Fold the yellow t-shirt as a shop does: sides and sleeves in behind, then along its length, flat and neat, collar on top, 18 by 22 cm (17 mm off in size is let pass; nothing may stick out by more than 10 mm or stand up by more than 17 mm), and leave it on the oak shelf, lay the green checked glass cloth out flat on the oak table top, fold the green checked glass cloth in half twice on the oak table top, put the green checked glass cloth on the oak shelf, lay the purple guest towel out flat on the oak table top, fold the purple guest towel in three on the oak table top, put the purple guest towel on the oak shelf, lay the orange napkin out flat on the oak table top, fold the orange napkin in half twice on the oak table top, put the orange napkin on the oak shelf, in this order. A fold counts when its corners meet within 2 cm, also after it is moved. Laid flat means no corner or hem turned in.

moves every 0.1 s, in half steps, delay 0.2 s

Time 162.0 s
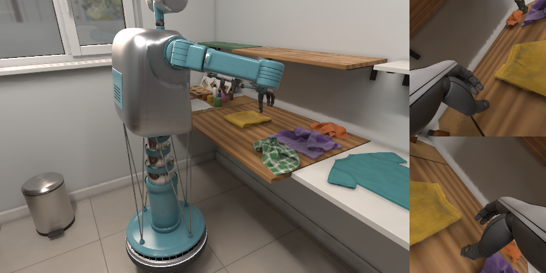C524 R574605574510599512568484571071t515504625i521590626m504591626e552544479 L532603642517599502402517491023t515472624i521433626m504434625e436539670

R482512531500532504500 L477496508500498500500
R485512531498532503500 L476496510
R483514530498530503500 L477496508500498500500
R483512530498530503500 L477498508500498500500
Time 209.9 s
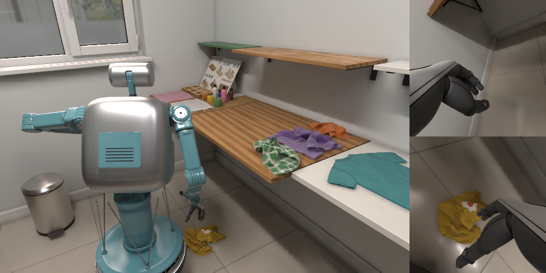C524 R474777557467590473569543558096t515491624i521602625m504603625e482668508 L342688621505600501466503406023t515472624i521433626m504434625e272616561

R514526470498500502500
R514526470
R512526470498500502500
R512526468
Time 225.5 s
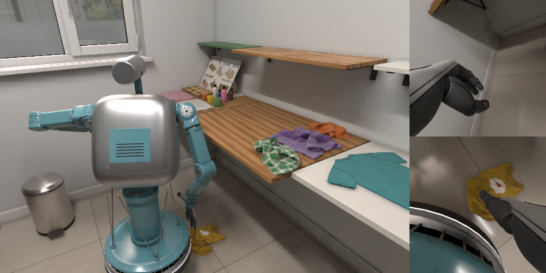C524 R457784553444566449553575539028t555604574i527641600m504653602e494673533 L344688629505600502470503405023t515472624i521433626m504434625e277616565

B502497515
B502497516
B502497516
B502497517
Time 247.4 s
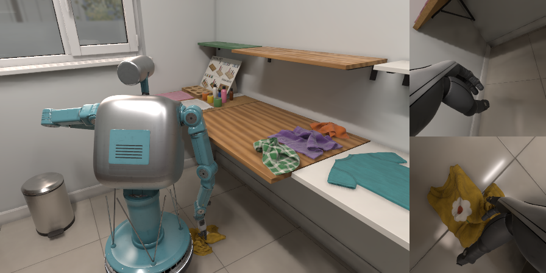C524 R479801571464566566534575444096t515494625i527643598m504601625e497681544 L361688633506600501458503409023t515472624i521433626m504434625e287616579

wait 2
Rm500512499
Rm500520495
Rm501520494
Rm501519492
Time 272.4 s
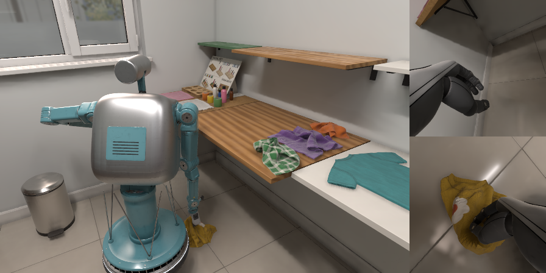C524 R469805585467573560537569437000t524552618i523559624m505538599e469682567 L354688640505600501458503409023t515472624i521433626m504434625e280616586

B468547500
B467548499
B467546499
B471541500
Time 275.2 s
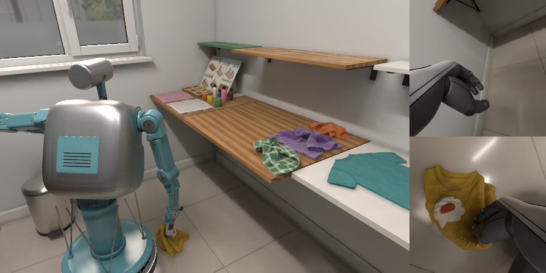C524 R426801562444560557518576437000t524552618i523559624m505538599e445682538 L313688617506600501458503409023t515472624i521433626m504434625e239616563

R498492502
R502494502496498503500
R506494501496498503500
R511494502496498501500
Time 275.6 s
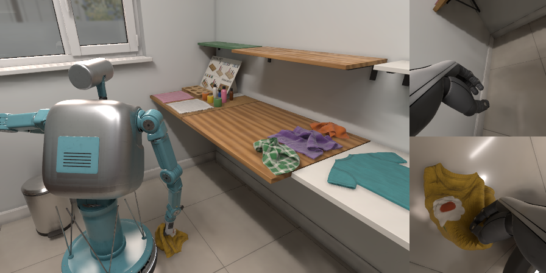C524 R425799562441560554516574435000t524552618i523559624m505538599e450681537 L313688617506600501458503409023t515472624i521433626m504434625e239616563

R514494502495498497500
R514494502495498497500
R510496500
hold
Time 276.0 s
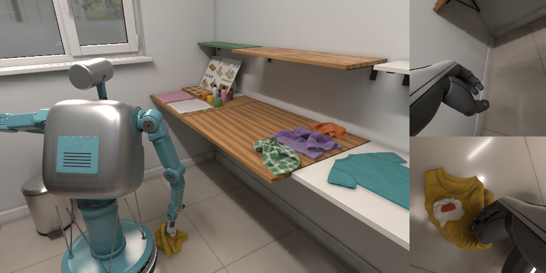C524 R428798562441562551518572433000t524552618i523559624m505538599e454680539 L313688617506600501458503409023t515472624i521433626m504434625e239616563

hold
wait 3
R502500502
hold
hold
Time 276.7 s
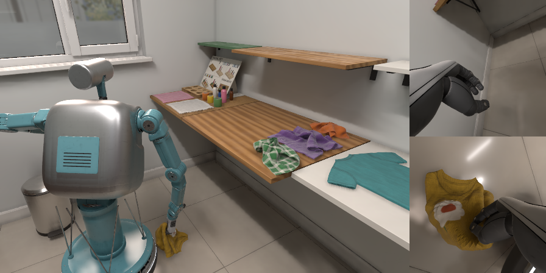C524 R428798562441563551518572433000t524552618i523559624m505538599e456679539 L313688617506600501458503409023t515472624i521433626m504434625e239616563

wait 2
R500498502500496500500
R501496504500490500500
R501496506502484500500
R499496506502482500500
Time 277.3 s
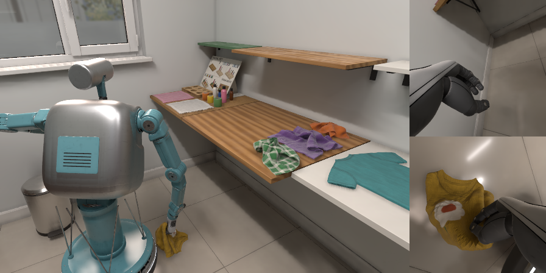C524 R429798562440563550519572433000t524552618i523559624m505538599e456679539 L313688617506600501458503409023t515472624i521433626m504434625e239616563

R501494506502480500500
R501494508502478500500
R501494508504476499500
R499494506504476501500
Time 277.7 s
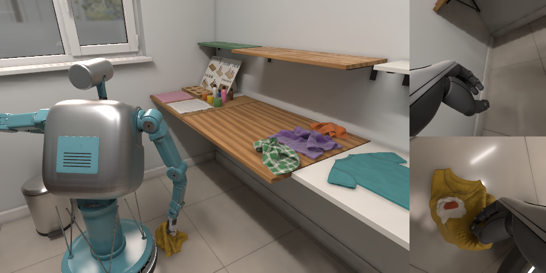C524 R428797563434562543527573437000t524552618i523559624m505537599e457678542 L313688617506600501458503409023t515472624i521433626m504434625e239616563

R499492506502478502500
R501492508502478500500
R501494508502478500500
R499494508502478500500
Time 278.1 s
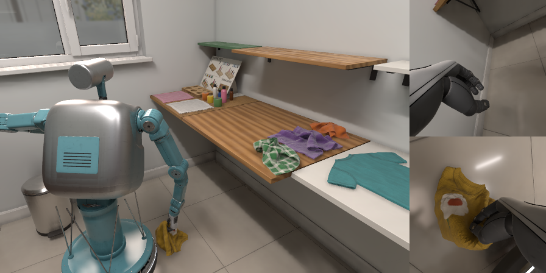C524 R428795564428561533537574444000t524553618i523559624m505537599e459677544 L313688617505600501458503409023t515472624i521433626m504434625e239616563

R499494508504478499500
R501494508504478499500
R501494508502478502500
R499492508502478502500
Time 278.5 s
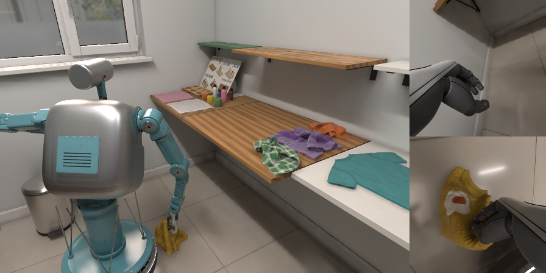C524 R428794565424561522546575453000t524553618i523559624m505537599e460676547 L313688617505600501458503409023t515472624i521433626m504434625e239616563

R497492509502478500500
R499494508502478500500
R499494506502478500500e503494520
R499492506504478499500
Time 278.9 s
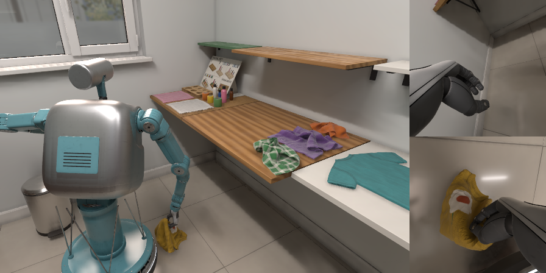C524 R428792567421560510553576463000t524553618i523559624m505537599e461676549 L314688617505600501458503409023t515472624i521433626m504434625e239616563

R498488511504478499500
R496482511504478499500
R496478511506480499500
R496472511508482499500
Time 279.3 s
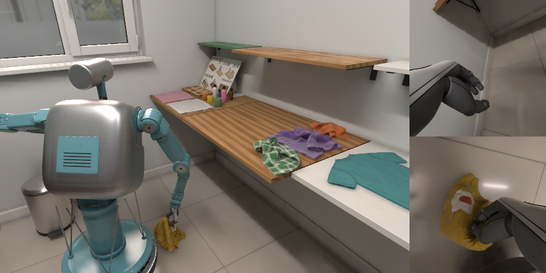C524 R428791568420561498559576474000t524553618i523559624m505537598e463674553 L313688617505600501458503409023t515472624i521433626m504434625e239616563

R494466511508484497500
R494464511506484497500
R494466511506482497500
R494466513508482497500
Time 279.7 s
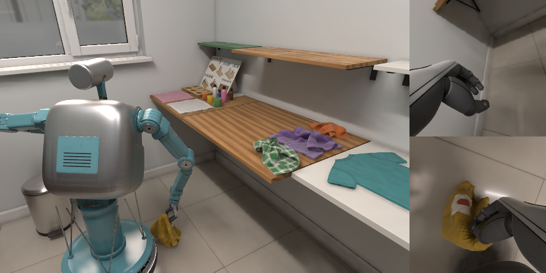C524 R427785570422562490563576486000t524553618i523559624m505537598e469670557 L314688617506600501458503409023t515472624i521433626m504434625e239616563

R492466513508484499500e523478514
R493468509506484499500
R495472507504486499500
R495482505504490499500
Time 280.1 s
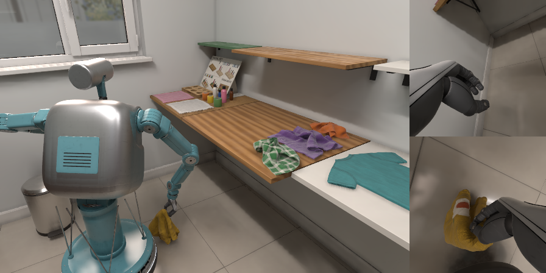C524 R425778572425565484566575498000t524553618i523559624m505537598e474665560 L313688617506600501458503409023t515472624i521433626m504434625e239616563

R497490505
R498496502500498500500
hold
hold
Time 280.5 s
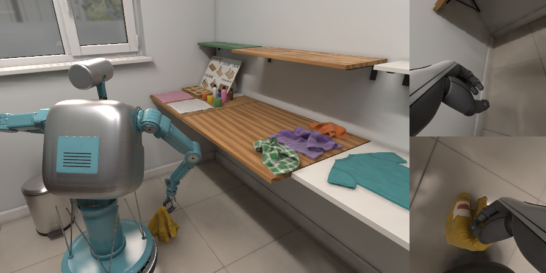C524 R425773573427566480566575505000t524553618i523559624m505537598e477663561 L313688617506600501458503409023t515472624i521433626m504434625e239616563

hold
hold
hold
hold
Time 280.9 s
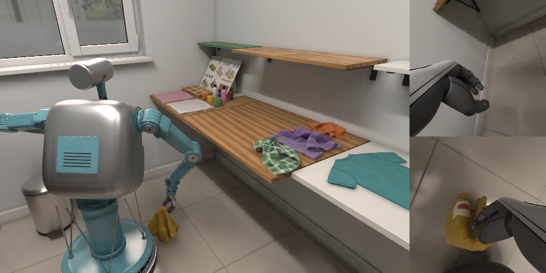C524 R425773574427566480566575505000t524553618i523559624m505537598e477663561 L313688617506600501458503409023t515472624i521433626m504434625e239616563

hold
hold
hold
hold
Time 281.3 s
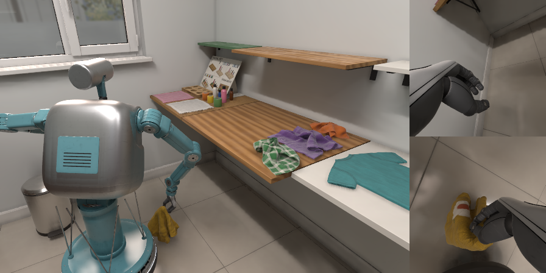C524 R425773574427566480566575505000t524553618i523559624m505537598e477663561 L313688617506600501458503409023t515472624i521433626m504434625e239616563

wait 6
B500500495
B499500486
B498501476
B498502466
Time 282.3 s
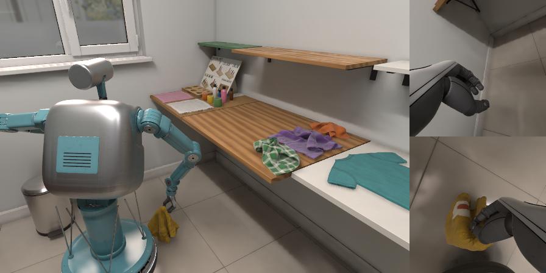C524 R425773573427566480566575505000t524553618i523559624m505537598e477663560 L314688617506600501458503409023t515472624i521433626m504434625e239616564

B497503457
B496503450
B496503443
B495504436
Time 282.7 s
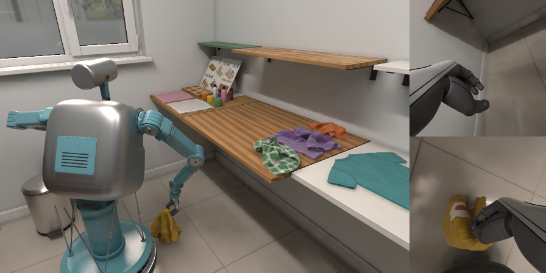C524 R432773566426566488566575498000t524553618i523559624m505537598e482663548 L326688621506600500449503414023t515472624i521433626m504434625e246616575

B495505430
B495505426
B495505424
B494504422
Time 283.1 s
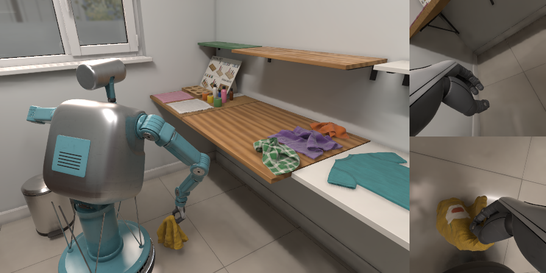C524 R442773551425566502565575486000t524553618i523559624m505537598e488663523 L349688625505600499433503426023t515472624i521433626m504434625e262616595

B494504422
B495505422
B495505424
B495505428
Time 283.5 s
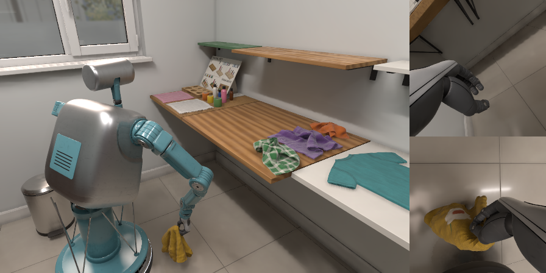C524 R451773529427566520559575470000t524552618i523559624m505537598e489663491 L379688623505600498417503444023t515472624i521433626m504434625e287616616

B495504433
B495504439
B496503445
B497503452
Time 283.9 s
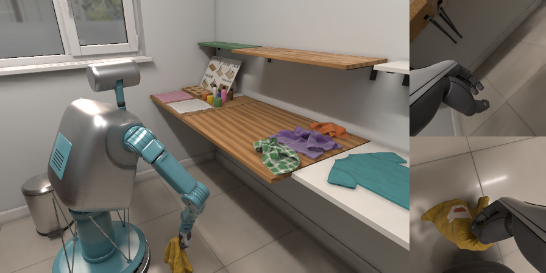C524 R455773508434566536551575458000t524552618i523559624m505537598e483663462 L405688616504600497407503464023t515472624i521433626m504434625e313616629

B497502461
B498502470
B498501479
B499501489
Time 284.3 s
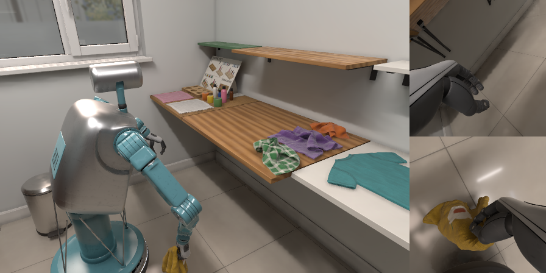C524 R454773493440566546544575451000t524552618i523559624m505537598e475663444 L421688608504600496402503478023t515472624i521433626m504434625e333616634

hold
hold
hold
hold
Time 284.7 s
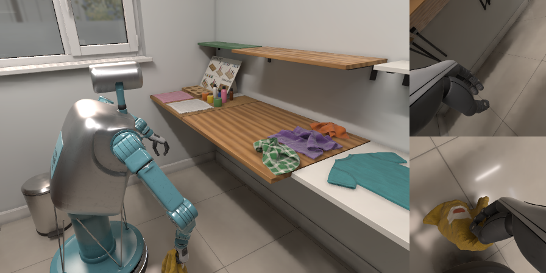C524 R453773489442566548542575449000t524552618i523559624m505537598e473663439 L425688605504600496402503482023t515472624i521433626m504434625e338616635

hold
hold
hold
hold
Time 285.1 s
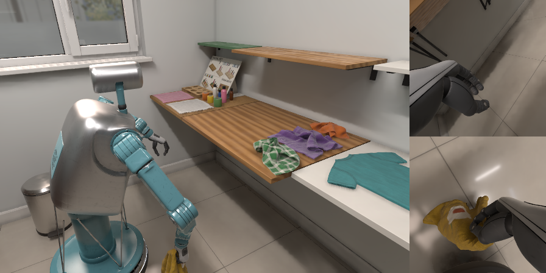C524 R453773489442566548542575449000t524552618i523559624m505537598e473663439 L425688605504600496402503482023t515472624i521433626m504434625e338616635

hold
hold
hold
hold
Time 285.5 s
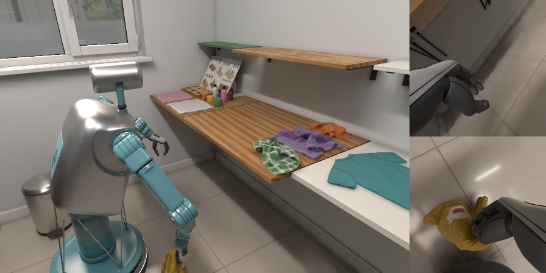C524 R453773489442566548542575449000t524552618i523559624m505537598e473663439 L425688605504600496402503482023t515472624i521433626m504434625e338616635

hold
R500498500 L500498500
R502492501e488496492 L500492500e498494499
R504482502e478490485 L500482500e495488496
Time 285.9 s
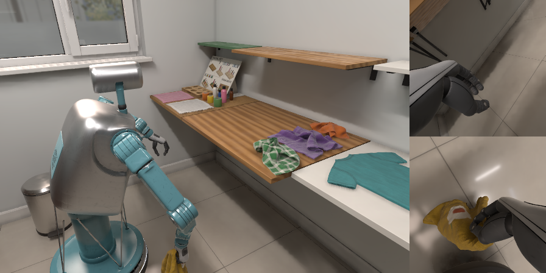C524 R453773489442566548542575449000t524552618i523559624m505537598e473663439 L425688605504600496402503482023t515472624i521433626m504434625e338616635

R502474501501500498500e476482486 L500474500e494484495
R500468500e475476488 L500468500501500498500e492478494
R502462501e474468490 L500460500e491474491
R502454501e475464488 L500452500e491470491
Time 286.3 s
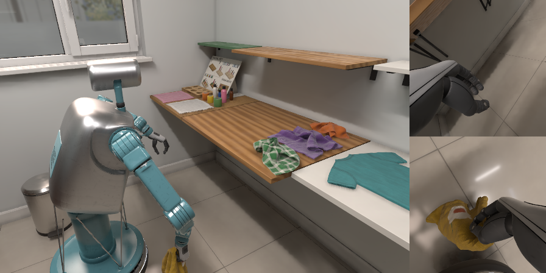C524 R454770489442566548543575449000t524552618i523559624m505537598e470660437 L425684605504600496402503482023t515472624i521433626m504434625e337614634

R500446500e476460484 L500448500e491466491
R500450500e477460487 L500450500e491466491
R500456500e480462495 L500456500e493470492
R499460502e480464499 L500460500e493472492
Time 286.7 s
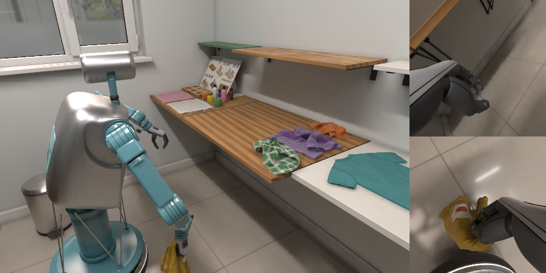C524 R454760489442566548543575449000t524552618i523559624m505537598e464653434 L425674605505600497402504482023t515472624i521433626m504434625e335607633

R500460500e480462499 L500460500e493472492
R500458500e481462498 L500458500e493470492
R500460500e481462498 L500460500e493470492
R500458500e481462498 L500458500e493470492
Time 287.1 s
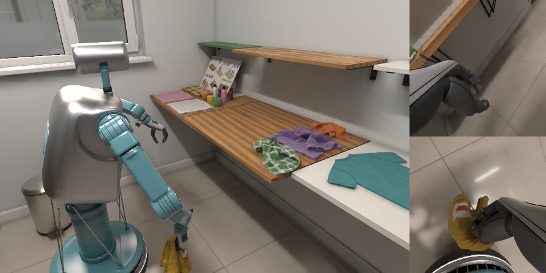C524 R454751490442566548543575449000t524552618i523559624m505537598e460645433 L425665605505600496402504482023t515472624i521433626m504434625e333601631

R500458500e482462500 L500460500e494470490
R500458500e482460500 L500458500e495468491
R500460500e482462500 L500460500e495468491
R498460499e482462500 L500460500e495470491
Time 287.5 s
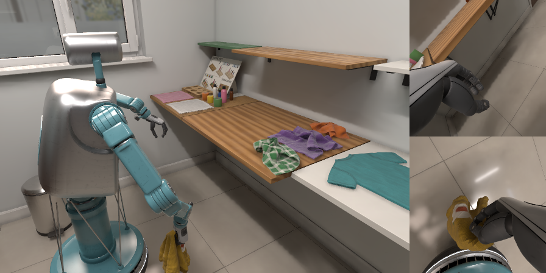C524 R454742490442566548543575449000t524552618i523559624m505537598e456637433 L425655605505600496402504482023t515472624i521433626m504434625e332594629

R500460500e483462503 L498462499e495470491
R502458501e484462501 L500458500e495468491
R498460499e484462501 L500458500e495468491
R498460499e483462503 L500460500e495468491
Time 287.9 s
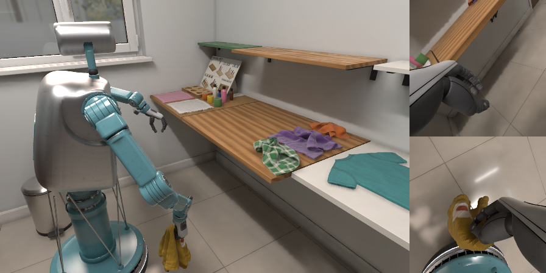C524 R454733490442566548543575449000t524552618i523559624m505537598e452629433 L425647605505600496402504482023t515472624i521433626m504434625e331588627

R500458500e483462503 L500458500e495468491
R500460500e483462503 L500460500e497468492
R500460500e483462503 L500460500e497468492
R500458500e483462503 L500460500e497468492
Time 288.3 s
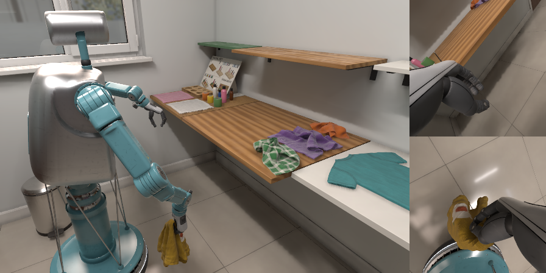C524 R454724490442566548543575449000t524552618i523559624m505537598e449620434 L425638605505600496402504482023t515472624i521433626m504434625e330581625

R499458497e483462503 L500458500e497468492
R500460500e484462506 L500460500e497468492
R498460499e484462506 L500460500e497466492
R497460501e484462506 L500460500e497466492
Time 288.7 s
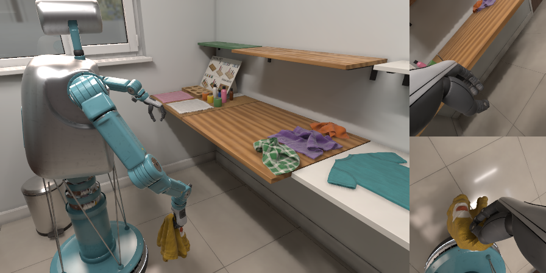C524 R454715489442566548543575449000t524552618i523559624m505537598e445612434 L425629605505600496402504482023t515472624i521433626m504434625e329574624

R498458499e485462504 L500458500e499468493
R500458500e484464506 L500460500e499468493
R500462500e483464507 L500462500499500502500e500468491
R498464499e483464512 L500464500e500470491
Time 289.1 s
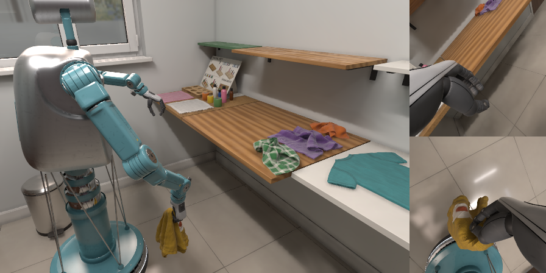C524 R454706489442566548543575449000t524552618i523559624m505537598e442604435 L425620605505600497402504482023t515472624i521433626m504434625e329566622

R498468499e482464518 L500468500e498472490
R498476499499500502500e482472520 L500476500e498476490
R498484499e485484513 L500484500e499488493
Re489496504
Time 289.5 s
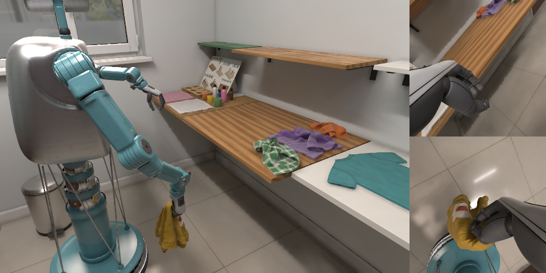C524 R454698489442566548543575449000t524552618i523559624m505537598e438596438 L425613605504600496402503482023t515472624i521433626m504434625e329560620

hold
hold
hold
hold
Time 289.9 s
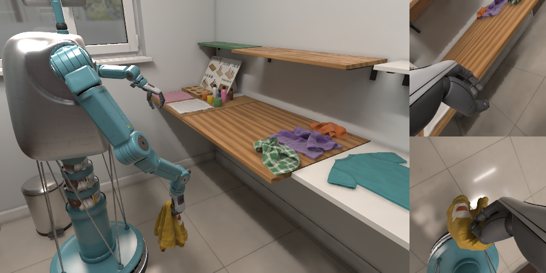C524 R453697489442566548542575449000t524552618i523559624m505537598e436595440 L425611605504600496402503482023t515472624i521433626m504434625e328558619

hold
R500498500
hold
hold
